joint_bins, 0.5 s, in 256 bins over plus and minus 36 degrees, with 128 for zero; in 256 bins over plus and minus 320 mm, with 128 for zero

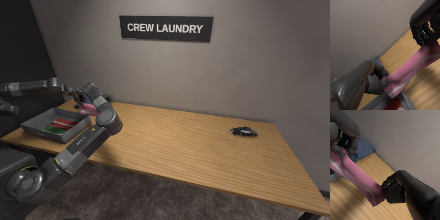R joints 125 24 -93 80 -102 70 -132, 654 -61 213, 10 2 -99, 97 20 10, 0, tips 18 52 120, 23 61 127, 4 52 124, -12 50 121, -28 52 109. L joints 138 29 -112 85 88 -60 52, 646 117 212, 10 -1 -99, -99 11 -10, 0, tips 19 -47 121, 26 -60 126, 4 -56 124, -12 -52 122, -28 -53 109. Torso joints 154. Base. Camera -115 -733 733, 83 24 -50, 29 -96 2

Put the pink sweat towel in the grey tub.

128 128 128 128 128 128 128 0 128 128 128 128 128 128 128 128 128 128 128 128 128 128 128 128 128 128 128 128 128 128 0 128 128 128 128 128 128 128 128 128 128 128 128 128 128 128 128 122 185 126
